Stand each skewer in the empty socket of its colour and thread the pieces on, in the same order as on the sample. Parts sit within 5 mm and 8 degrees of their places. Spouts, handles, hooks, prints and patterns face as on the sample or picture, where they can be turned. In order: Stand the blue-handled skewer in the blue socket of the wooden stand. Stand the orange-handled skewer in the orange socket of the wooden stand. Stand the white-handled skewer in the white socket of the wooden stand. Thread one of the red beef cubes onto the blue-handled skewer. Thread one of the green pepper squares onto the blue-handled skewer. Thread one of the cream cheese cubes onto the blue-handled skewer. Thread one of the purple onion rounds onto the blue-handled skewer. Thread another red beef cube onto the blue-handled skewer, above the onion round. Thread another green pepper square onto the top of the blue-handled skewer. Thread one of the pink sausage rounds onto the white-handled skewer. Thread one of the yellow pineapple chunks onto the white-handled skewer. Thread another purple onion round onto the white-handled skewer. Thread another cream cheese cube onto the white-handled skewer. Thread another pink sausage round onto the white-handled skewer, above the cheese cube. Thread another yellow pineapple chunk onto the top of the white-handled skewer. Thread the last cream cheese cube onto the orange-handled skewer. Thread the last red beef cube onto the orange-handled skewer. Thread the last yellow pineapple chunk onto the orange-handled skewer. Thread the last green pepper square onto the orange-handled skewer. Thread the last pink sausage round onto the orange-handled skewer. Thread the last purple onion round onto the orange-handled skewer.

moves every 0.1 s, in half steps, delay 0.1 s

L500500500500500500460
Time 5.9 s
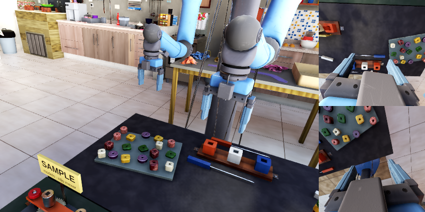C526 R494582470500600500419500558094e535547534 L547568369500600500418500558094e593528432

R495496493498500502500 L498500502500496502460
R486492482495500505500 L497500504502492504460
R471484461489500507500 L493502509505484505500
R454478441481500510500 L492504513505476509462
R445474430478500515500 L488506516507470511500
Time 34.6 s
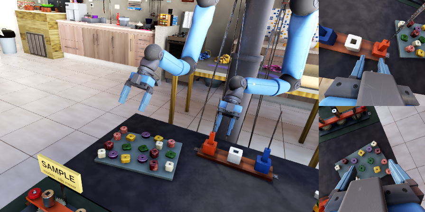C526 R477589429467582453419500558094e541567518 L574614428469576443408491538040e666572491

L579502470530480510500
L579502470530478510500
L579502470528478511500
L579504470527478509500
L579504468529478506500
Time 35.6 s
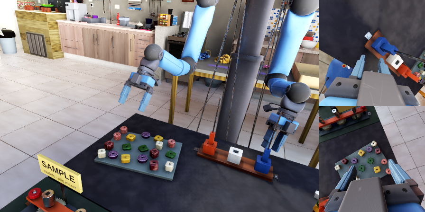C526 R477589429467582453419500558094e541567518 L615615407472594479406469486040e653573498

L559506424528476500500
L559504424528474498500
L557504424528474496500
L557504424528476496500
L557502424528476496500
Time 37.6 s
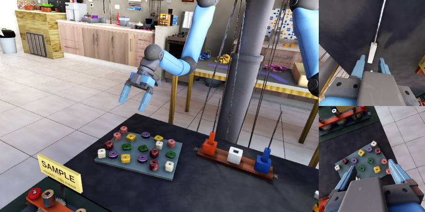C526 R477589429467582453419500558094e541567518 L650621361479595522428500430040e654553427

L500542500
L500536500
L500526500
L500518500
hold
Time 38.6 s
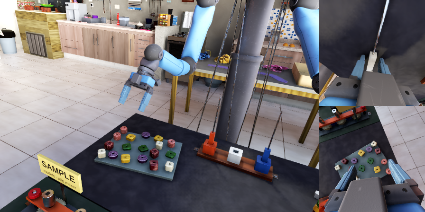C526 R477589429467582453419500558094e541567518 L650632361479595523428500430036e655550423

hold
hold
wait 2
L500482500
L498460500498500500500
L489438505492504503500
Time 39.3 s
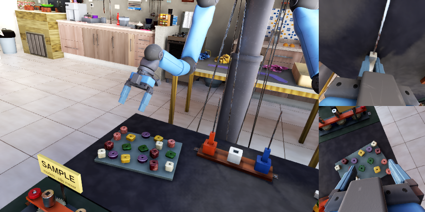C526 R477589429467582453419500558094e541567518 L650630361479595522428500430017e655550424

L477422511487510506500
L464426517481514507500
L454436520475518509500
L450444522471520510500
L450444522469520508500
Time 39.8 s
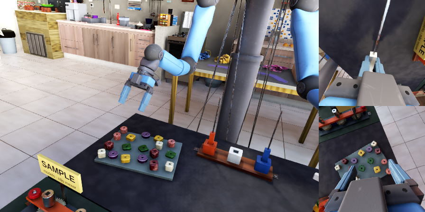C526 R477589429467582453419500558094e541567518 L642612364476596510422486439017e652561438

L448444523469520506500
L448442521469518506500
L448444521468518504500
L450444521468520504500
L450442521468520502500
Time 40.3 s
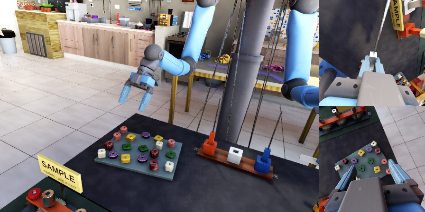C526 R477589429467582453419500558094e541567518 L629597370470594485414467461017e648568454

L450442521468518502500
L450442521468516500500
L450442521468516500500
L450440521467518498500
L452442520467518498500
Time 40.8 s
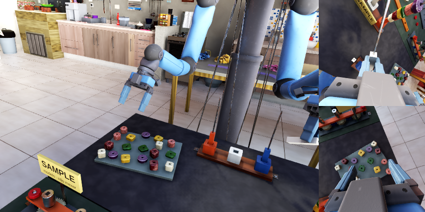C526 R477589429467582453419500558094e541567518 L615581376465586463410458488017e646572465

L452442520465516496500
L450440521465514496500
L450442522467514496500
L453448524467514494500
L455466528465512492500
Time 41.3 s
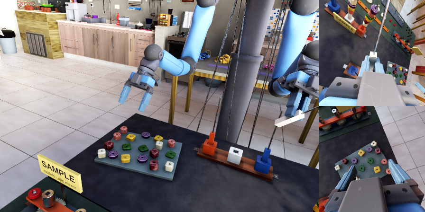C526 R477589429467582453419500558094e541567518 L602564382461572443409462515017e645573474

L456490532465512492500
L460528537467510492500
L467560543469510492500
L473580544471508494500
L477588543473506493500
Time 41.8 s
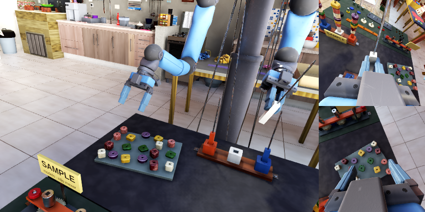C526 R477589429467582453419500558094e541567518 L590567391459554427409477534017e654573492

L479590543475506493500
L477592543475506491500
L477588543477506491500
L479580541477504493500
L484562532481504494500
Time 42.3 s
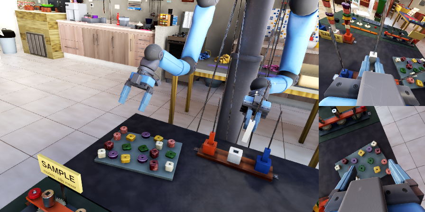C526 R477589429467582453419500558094e541567518 L584591403458538418410493543017e670569503

L489540522487504496500
L495518511
hold
hold
hold
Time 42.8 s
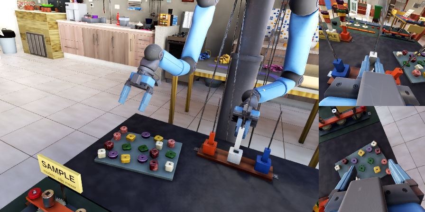C526 R477589429467582453419500558094e541567518 L582601408457531415411500545017e674569500

hold
L502508498
L504518498500498500500
L502522498
L500522500
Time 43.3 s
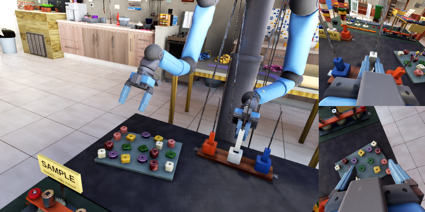C526 R477589429467582453419500558094e541567518 L582604408458531415410500545017e673569500

L500526500
L502532500
L502536498
L502534500
L502530500
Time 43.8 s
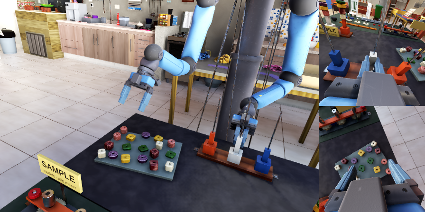C526 R477589429467582453419500558094e541567518 L582612408457531415411500545017e672570499

L502522500
L502510500
hold
hold
hold
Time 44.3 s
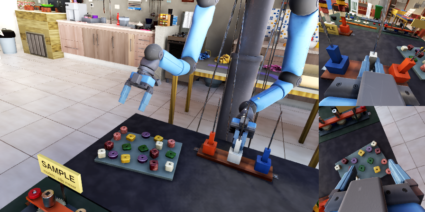C526 R477589430467582453419500558094e541567518 L582615408457530415411500545017e670570498

L502508500502500500523
hold
hold
hold
hold
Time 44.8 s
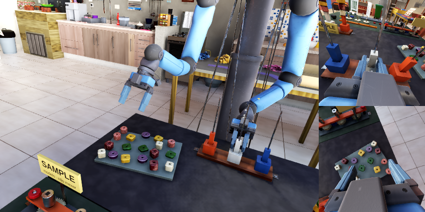C526 R477589429467582453419500558094e541567518 L582616408457531415411500545038e671570499

hold
L503496508
L508492519
L519490536
L533486552502500498500
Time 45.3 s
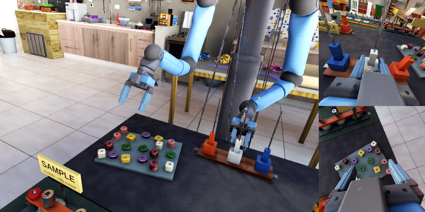C526 R477589429467582453419500558094e541567518 L583615411458531415410500545040e672570499

L545484555508498497500
L558484543517498494500
L564488528525498489500
L565488520527498489500
L554490515523498489500
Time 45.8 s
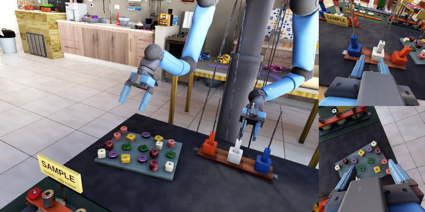C526 R477589429467582453419500558094e541567518 L598611422461546420410499543040e687563505

L536494512515498492500
L519498506510498497500
L508498501504500499500
hold
hold
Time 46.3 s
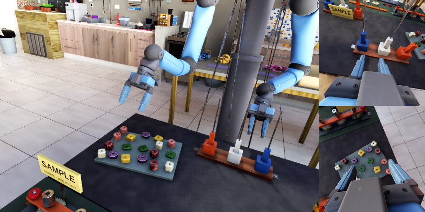C526 R477589429467582453419500558094e541567518 L605610424465556425409499542040e689559514

L500500500
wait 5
B500499500
B501493499
B503484498
B505475497
B506468496
